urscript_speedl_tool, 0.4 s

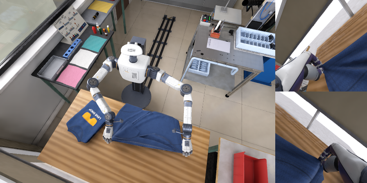R -237 1257 203, 0 94 -35, -14 -35 -93, 0, tips 8 52 118, 18 57 125, 3 63 127, -12 54 122, -28 55 109. L 374 1257 103, 10 93 -36, 16 34 93, 0, tips 15 -51 120, 18 -61 126, 4 -56 124, -12 -52 122, -28 -54 109. Base. Camera 1333, -1 88 48, 100 1 0

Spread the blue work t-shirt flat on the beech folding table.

speedl(in_tool([-0.013, 0.040, 0.035, -0.12, 0.02, -0.03]), a=5) # right
rq_move(255) # right
set_thumb([0.000, 0.000, 0.000]) # right
set_index([0.000, 0.000, 0.000]) # right
set_middle([0.000, 0.000, 0.000]) # right
set_ring([0.000, 0.000, 0.000]) # right
set_little([0.000, 0.000, 0.000]) # right
speedl(in_tool([0.017, -0.049, 0.035, 0.11, -0.04, -0.05]), a=5) # left
rq_move(255) # left
set_thumb([0.000, 0.000, 0.000]) # left
set_index([0.000, 0.000, 0.000]) # left
set_middle([0.000, 0.000, 0.000]) # left
set_ring([0.000, 0.000, 0.000]) # left
set_little([0.000, 0.000, 0.000]) # left
set_base([0.000, 0.000, 0.000])
